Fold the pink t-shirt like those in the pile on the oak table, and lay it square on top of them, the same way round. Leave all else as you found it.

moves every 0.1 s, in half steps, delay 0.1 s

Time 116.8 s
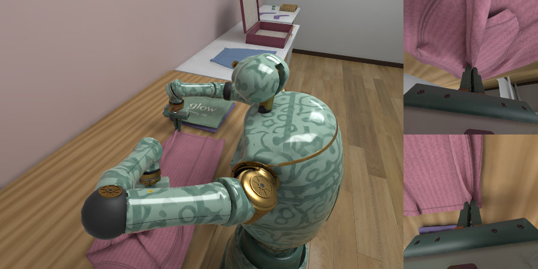C537 R474673486500600500403500524004e537635517 L466666356509588454598500519003e459593313

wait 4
R503500500501498501500 L507506498500498500500
R504502499 L511514497501496499500
R504504499500498500500 L515518496501494499500
R503506500 L517518494500492500500
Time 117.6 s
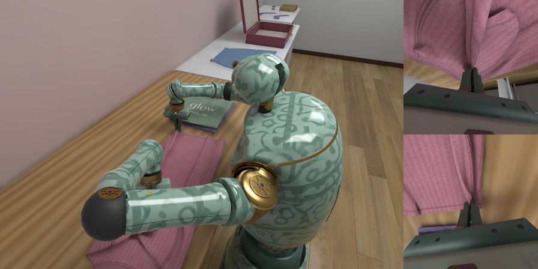C537 R475674486499600500403499524004e538636517 L467668355510588454598500521003e459594313

R503508500 L518520495500494500500
R501508499 L517520497500494500500
R500508500500498500500 L515518496500494500500
R500506500 L513514496
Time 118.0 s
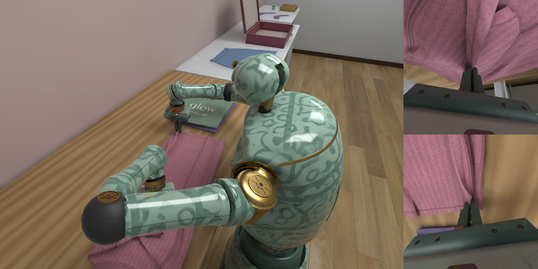C537 R475676485500600500403500523004e538637517 L471673354512588455597500526003e458597313

R501504499 L508508497
L503502500500498500500
hold
hold
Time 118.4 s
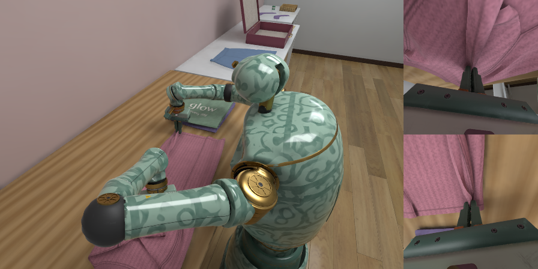C537 R475676485500600500403500522004e538638517 L472674354513588455596500527003e458598313

R506500500500500500511 L504500499501500501511
R510502498500502500514 L510500498501500501514
R514502497 L513498501
R518500495500500500504 L514498503500500500504
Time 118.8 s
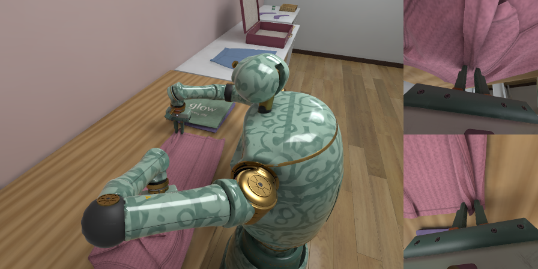C537 R476677485500600500403500523018e539638517 L473674354513589455596500527017e458598312

R521500495 L516500504
R525500494 L518500504
R527500493e517504505 L518500504
R527498493 L518500504
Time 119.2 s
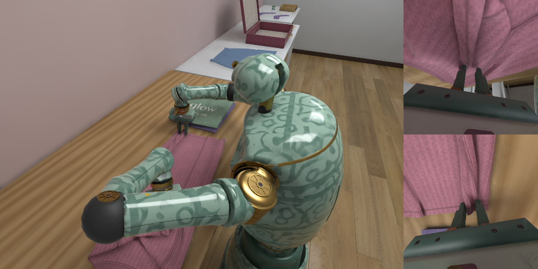C537 R481677484500600500403500523022e542637519 L477674355512589455596500527021e458598314

R527498493 L517500505
R528500494501500499503 L518500504500500500503
R528500494 L518498504
R527498493 L517498503
